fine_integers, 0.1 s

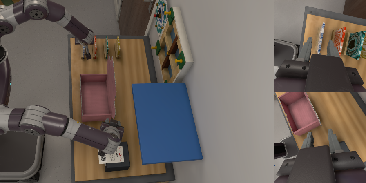R 624 -143 1055, 13 66 -74, 98 -21 -1, 41. L 472 351 976, -5 50 -86, 99 10 0, 43. Base. Camera 489 -639 2265, 18 47 -86, 98 -3 19
62448,-14293,105545,-19980,-16097,-7571,4099,47234,35061,97570,-18107,-20112,-4888,4295,0,0,0

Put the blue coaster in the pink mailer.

62441,-14297,105545,-19978,-16098,-7569,4099,47085,36360,95377,-18116,-20109,-4914,4295,6,4,0
